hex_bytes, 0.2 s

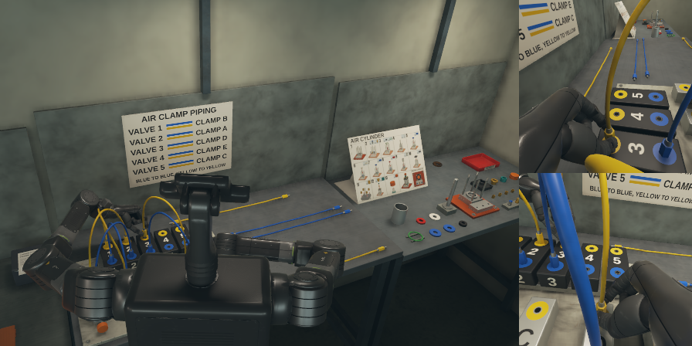R -188 1031 1134, -53 85 0, -20 -12 97, 1, tips 16 36 125, 16 59 127, 6 45 62, -10 43 56, -22 42 50. L -358 1011 1241, 53 83 -20, -56 16 -81, 1, tips 16 -37 124, 16 -60 126, 7 -45 63, -10 -43 56, -22 -42 51. Base. Camera 1110, 3 52 86, 100 -5 0

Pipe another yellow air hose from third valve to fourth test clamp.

7E9804822800800800FFF8098477D88127A87CC8008008008008008008008008007DD812824800800800FFF8067A57CC80B84F7D1800800800800800800800800800800800800
